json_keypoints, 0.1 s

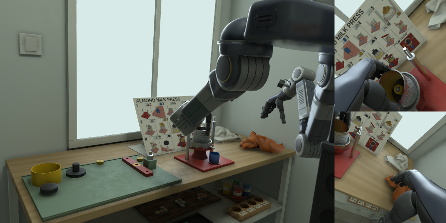R 416 -348 222, 0 0 -100, 100 0 0, 96, tips 15 -12 123, 21 106 124, 4 106 125, -13 107 122, -28 104 102. L 585 -72 144, 0 2 -100, -100 3 0, 79, tips 15 -1 125, 22 -98 127, 4 -93 126, -12 -93 122, -28 -93 108. Base. Camera -409 696 452, 85 -49 -18, -49 -87 6
{"right": {"points": [415.9, -348.1, 341.7, 357.6, -348.1, 221.9, 473.6, -348.1, 221.6], "thumb": [14.9, -12.0, 123.1], "index": [21.1, 105.6, 124.2], "middle": [3.9, 106.3, 125.3], "ring": [-12.5, 106.7, 121.6], "little": [-28.2, 104.4, 102.2]}, "left": {"points": [585.8, -74.1, 264.0, 535.6, -70.8, 144.2, 635.0, -73.5, 143.8], "thumb": [14.5, -0.9, 124.9], "index": [21.5, -98.1, 126.5], "middle": [3.9, -92.6, 125.7], "ring": [-12.4, -92.6, 121.7], "little": [-27.8, -93.5, 107.7]}, "base": [0.0, 0.0, 0.000]}

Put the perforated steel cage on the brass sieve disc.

{"right": {"points": [415.9, -348.1, 341.7, 357.6, -348.3, 221.8, 473.6, -348.2, 221.5]}, "left": {"points": [585.9, -74.1, 264.1, 532.6, -70.7, 144.4, 638.0, -73.6, 143.8], "thumb": [14.1, 2.5, 124.9], "index": [21.4, -102.4, 125.0], "middle": [3.9, -96.1, 125.7], "ring": [-12.4, -97.2, 121.7], "little": [-27.8, -97.5, 106.2]}, "base": [-0.1, 0.1, 0.000]}
